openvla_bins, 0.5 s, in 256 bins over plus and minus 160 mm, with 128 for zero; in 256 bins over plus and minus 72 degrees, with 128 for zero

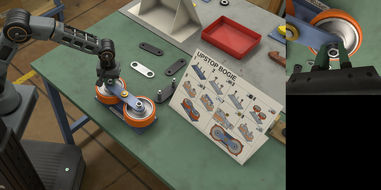R -146 -61 1481, 1 64 77, -99 -9 8, 24. Base. Camera 1229, 0 -63 -78

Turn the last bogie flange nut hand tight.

128 128 128 129 193 208 54 128 128 128
